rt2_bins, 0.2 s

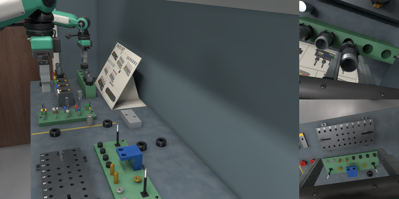R 461 -424 334, 0 0 -100, 0 100 0, 110. L 715 391 179, -1 0 -100, -10 100 0, 31. Base. Camera 435 -1146 568, 39 84 -38, 91 -40 6

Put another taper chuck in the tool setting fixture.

0 128 128 128 128 128 128 0 113 124 149 128 128 128 255 128 128 128
